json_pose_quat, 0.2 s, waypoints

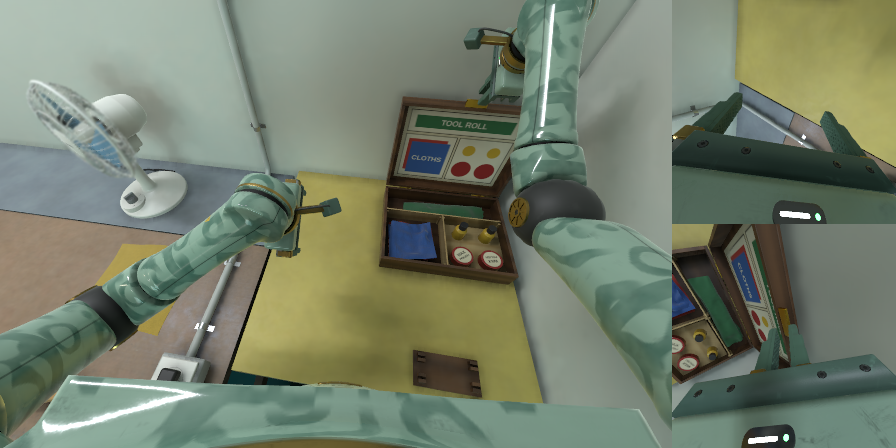R 698 -294 1132, 53 -5 -85, 84 -8 53, 16. L 436 100 996, 53 -5 -85, -84 5 -53, 110. Base. Head 3 54. Camera 115 4 1439, 58 3 -81, 5 -100 0
{"right": {"position": [0.698, -0.294, 1.132], "rotation": [0.206, 0.712, 0.645, 0.185], "gripper": 0.016}, "left": {"position": [0.436, 0.100, 0.996], "rotation": [0.183, -0.656, 0.702, -0.209], "gripper": 0.110}, "base": [0.000, 0.000, 0.000], "head": [0.051, 0.949]}

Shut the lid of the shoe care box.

{"right": {"position": [0.700, -0.294, 1.129], "gripper": 0.019}, "head": [0.053, 0.949]}
